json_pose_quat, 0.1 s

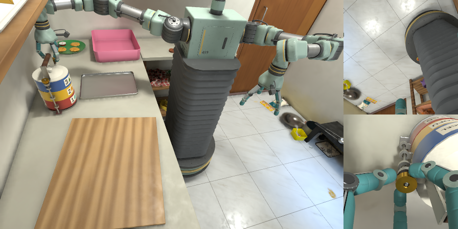R 5 -811 210, 0 -1 -100, 95 -33 0, 25, tips 0 -15 143, 20 8 145, -22 11 146. L 438 114 237, 0 0 -100, 0 -100 0, 142, tips 0 82 147, 71 -41 147, -71 -41 147. Base. Camera 987 -434 732, -70 20 -69, 18 98 10
{"right": {"position": [0.005, -0.811, 0.210], "rotation": [0.002, 0.814, 0.581, -0.003], "gripper": 0.025, "thumb": [0.000, -0.015, 0.143], "index": [0.020, 0.008, 0.145], "middle": [-0.022, 0.011, 0.146]}, "left": {"position": [0.438, 0.114, 0.237], "rotation": [0.001, -1.000, 0.000, 0.001], "gripper": 0.142, "thumb": [0.000, 0.082, 0.147], "index": [0.071, -0.041, 0.147], "middle": [-0.071, -0.041, 0.147]}, "base": [0.000, 0.000, 0.000]}

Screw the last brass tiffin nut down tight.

{"right": {"position": [0.005, -0.817, 0.210], "rotation": [0.002, 0.630, 0.776, -0.001], "gripper": 0.030, "thumb": [0.000, -0.018, 0.143], "index": [0.021, 0.009, 0.145], "middle": [-0.023, 0.013, 0.145]}}
